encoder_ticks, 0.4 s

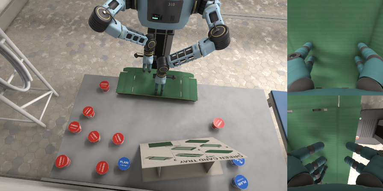R joints 104 20 -129 132 -117 62 119, 311 -72 889, 21 -1 -98, -98 1 -21, 40, tips 19 -28 113, 19 28 112, -19 28 112, -19 -29 113. L joints 93 13 -121 95 -89 60 80, 416 20 866, 0 -1 -100, 100 -1 0, 100, tips 19 58 131, 19 -58 131, -19 -58 131, -19 58 132. Torso joints 748. Base. Camera 1021 -24 1799, -49 -5 -87, -11 99 1
3226,2276,577,3552,717,2755,3401,40,19,-28,113,19,28,112,-19,28,112,-19,-29,113,3112,2201,675,3131,1032,2727,2958,100,19,58,131,19,-58,131,-19,-58,131,-19,58,132,748,0,0,2048

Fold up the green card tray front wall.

3082,2113,500,3562,428,2939,3696,40,19,-29,113,19,29,112,-19,29,113,-19,-28,112,3107,2199,667,3131,1020,2717,2967,99,19,57,130,19,-58,132,-19,-57,130,-19,59,131,747,0,0,2048
